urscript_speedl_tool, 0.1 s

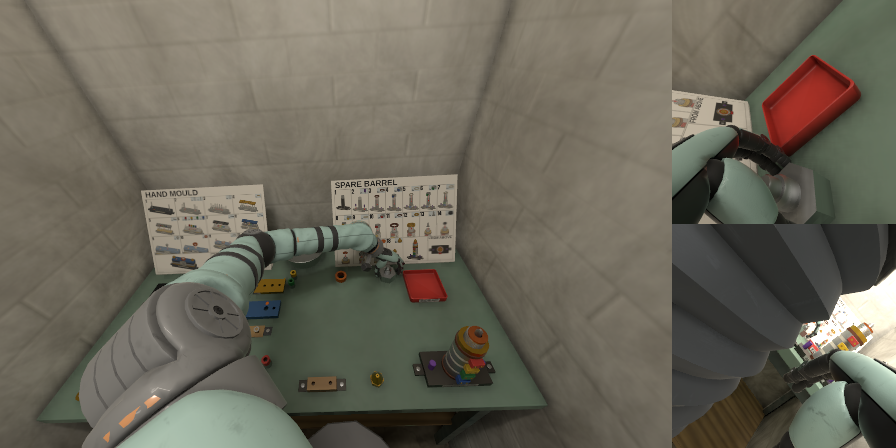R 213 625 -122, -2 93 36, -19 -36 91, 81, tips 13 -10 103, 18 89 104, 3 90 105. L 141 615 493, 0 100 0, -98 0 -18, 57, tips 13 -5 104, 20 -75 105, 5 -75 105. Base. Head 45 36. Camera 637, -3 63 78, 100 5 0

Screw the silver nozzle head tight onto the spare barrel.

speedl(in_tool([0.000, 0.000, 0.000, 0.00, 0.00, 0.00]), a=5) # right
rq_move(0) # right
set_thumb([0.000, 0.000, 0.000]) # right
set_index([0.000, 0.000, 0.000]) # right
set_middle([0.000, 0.000, 0.000]) # right
speedl(in_tool([0.000, 0.000, 0.000, 0.00, 0.00, 0.00]), a=5) # left
rq_move(98) # left
set_thumb([0.001, -0.023, 0.000]) # left
set_index([0.000, 0.023, 0.000]) # left
set_middle([0.000, 0.018, 0.000]) # left
set_base([0.000, 0.000, 0.00])
set_head([0.00, 0.00])
